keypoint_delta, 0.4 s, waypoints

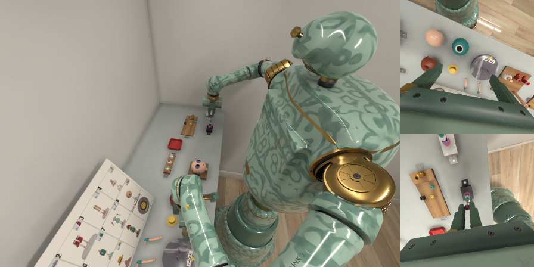R 102 697 886, 0 100 -1, 99 0 -15, 12. L -10 670 252, 1 100 0, -1 0 -100, 110. Base. Camera 1675, 4 70 72, 100 -5 0

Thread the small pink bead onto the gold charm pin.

R500510500512501498489501502 L501500499499501502498500502 B500500500
